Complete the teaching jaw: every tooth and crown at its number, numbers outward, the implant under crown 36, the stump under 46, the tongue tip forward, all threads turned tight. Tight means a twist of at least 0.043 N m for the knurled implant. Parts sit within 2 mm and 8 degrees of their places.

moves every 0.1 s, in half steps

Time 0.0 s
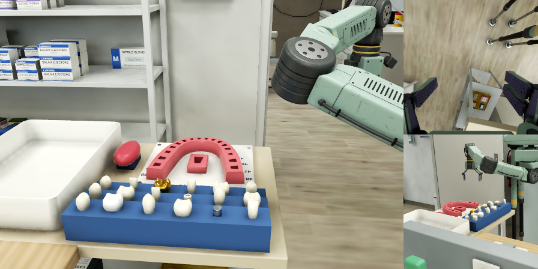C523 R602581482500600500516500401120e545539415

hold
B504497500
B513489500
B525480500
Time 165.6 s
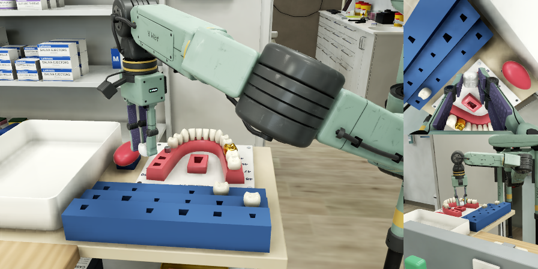C523 R471577423500600500436500577029e523531349

R520500569500464500500e471510539
R520504569502464500500e471514539
R518506569502462500500e479500544
R518508569500462500500e483494546
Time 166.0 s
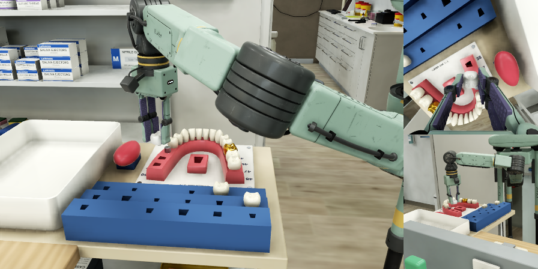C523 R476578438500600500417500556029e518532358

R518516567500462500500e477512544
R517524558500464500500e475522537
R510530535502474500500
R504530517502482500500
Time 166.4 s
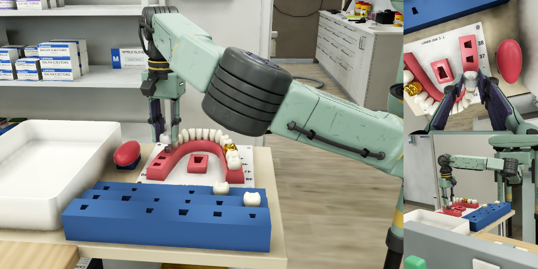C523 R479583448500600500406500535029e514534366

R502520502
hold
R500500500500500500500
hold
R500500500
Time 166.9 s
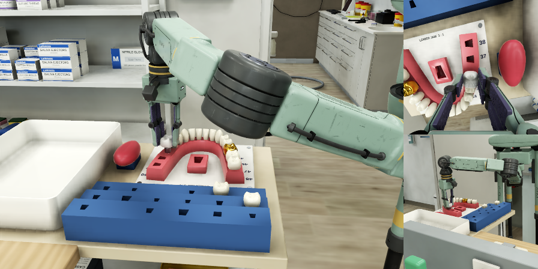C523 R479585449500600500406500533029e514535366

R500504500
R500508500500502500500
R500512500
R500512500
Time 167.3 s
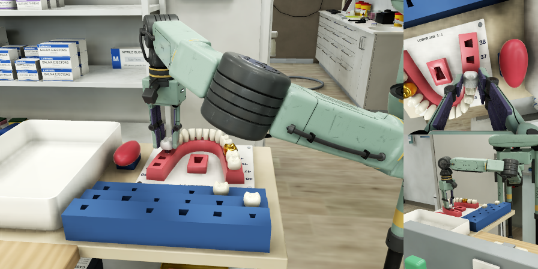C523 R479587449500600500406500534029e513536366

hold
hold
hold
R500504500
R500510500
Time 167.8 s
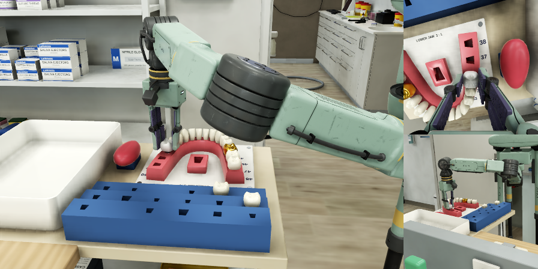C523 R479587449500600500406500534029e513536366

R500512500
R500508500
R500504500
hold
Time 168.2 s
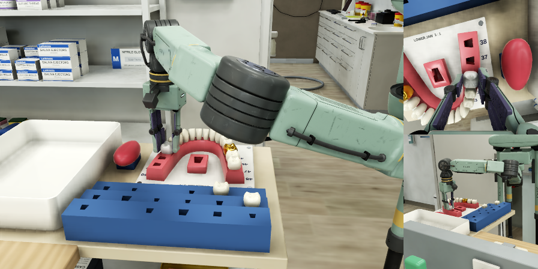C523 R479589449500600500406500534029e513537365

hold
R500504500500500500510
hold
hold
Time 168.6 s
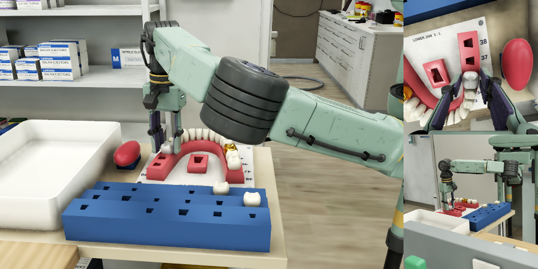C523 R479589449500600500406500534040e513537365

hold
hold
hold
R500480500500502500500
R500460500500506500494
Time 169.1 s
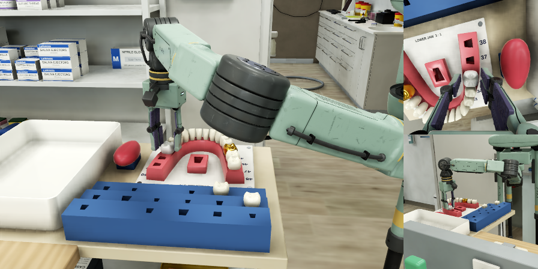C523 R479586449500600500406500535039e513536365

R502448496500516500500
R507446489500528500500
R515452478500534500500
R522460466500534500500
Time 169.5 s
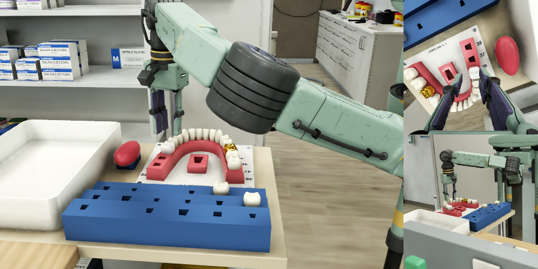C523 R480577446499600500414499551033e515533364

R529472459498536500500
R531486455498534498500e513510457
R534496452500534498500e514518451
R534500450500534500500e518518450
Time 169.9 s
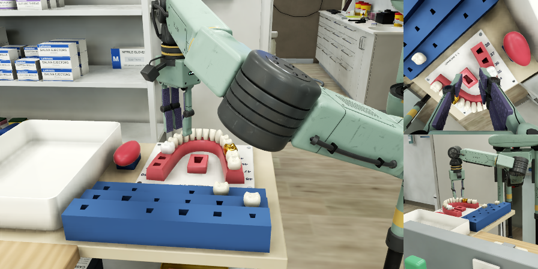C523 R488573435499600501433499574033e519534354

R532504449498534500500
R532508451498534498500
R534510452500534498500
R532512453500534498500
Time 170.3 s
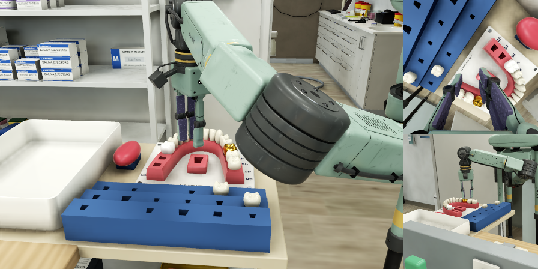C523 R495574424500600501454499589033e523538344

R532514451498534500500e534504454
R532516451498534500500e540500452
R534518454500534498500e540504452
R532520453500536498500e543500457
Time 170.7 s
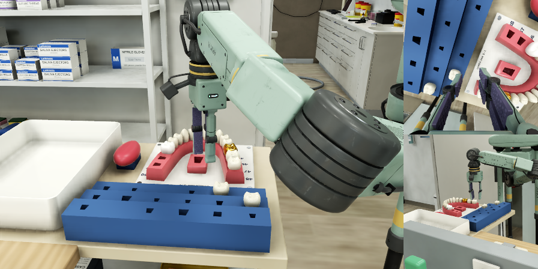C523 R502578414500600501479499598033e531540333

R531524455500536500500e541508458
R529526459500534500500e539512462
R522530468500534498500e536504470
R514530480498532498500e520508480
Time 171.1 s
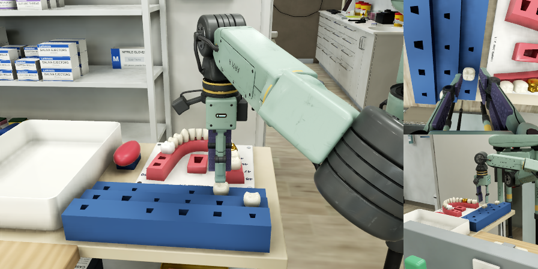C523 R508584406500600500506500600033e540542324

R507518491498520500500
R500506498500506500500
hold
hold
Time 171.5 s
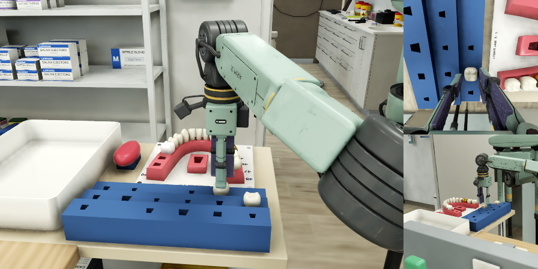C523 R508585405500600500511500599033e541543323

R500514502
R498524502
R498518502
hold
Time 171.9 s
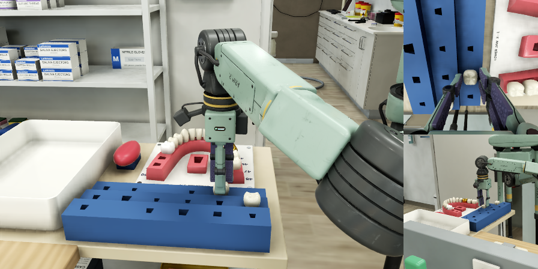C523 R508589405500600500511500599033e541545323

R502500504
R501500506
R500504504
R500508502
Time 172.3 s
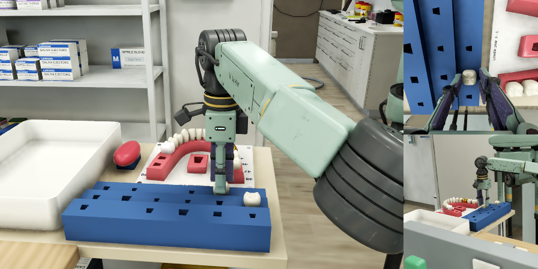C523 R508589406500600500511500599034e540544323

R500510502
R500512502500500500487
R500508500
hold
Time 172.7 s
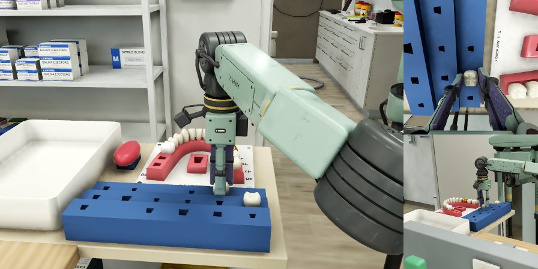C523 R508590405500600499511501599029e540544323

R500504502
R500500500
hold
hold
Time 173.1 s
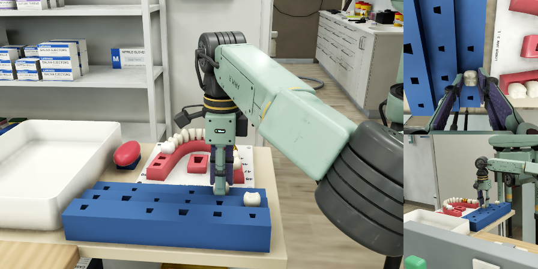C523 R508590405500600499511501599028e540545323

R500480502
R500458502502498500500
R500446502502488500500
R498444504500476500500
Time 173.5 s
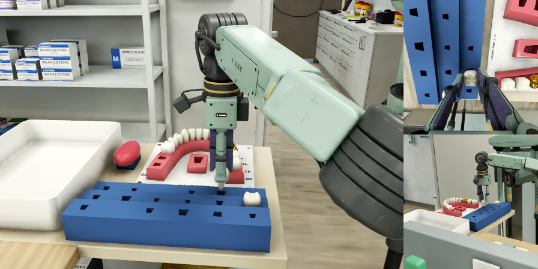C523 R508581406500600500505500600028e541541324

R493446509500470500500
R486452514500466500500
R477462522500464500500
R472472529500464500500
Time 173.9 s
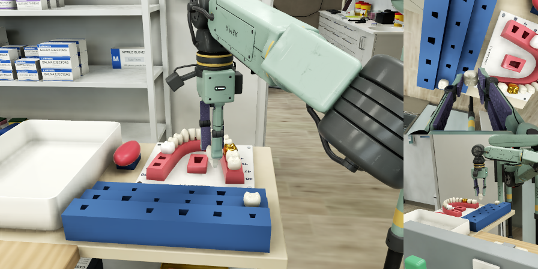C523 R505572409500600500482500598028e542531328

R468482534500466500500e477472538
R465488538500466500500e465490538
R465494538500464500500e459504538
R465498538500464500500e466500536
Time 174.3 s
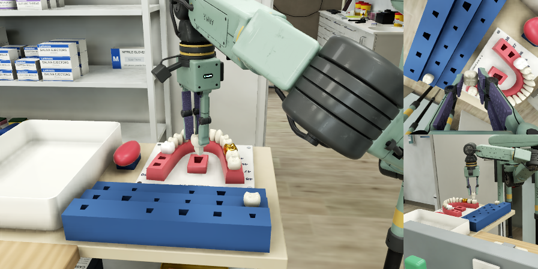C523 R497569418501600500453500588028e535528337

R466502536500466502500e466502536
R466504536500466502500e464512536
R465508538500466500500e470506537
R465510538500466500500e475496537
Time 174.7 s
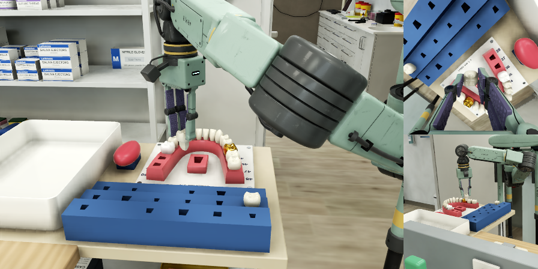C523 R489570426501600500432501573028e527529346

R467510538500464502500e472506535
R468512536502464502500e468518534
R466516536502466502500e472514535
R466518534500466500500
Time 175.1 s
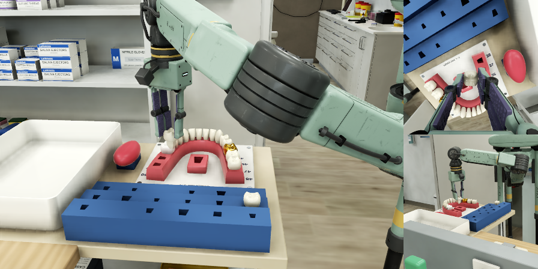C523 R482573434500600500415500552028e521531354

R468522534500464500500
R472526531500466502500
R481530522500470502500
R491528511502476502500
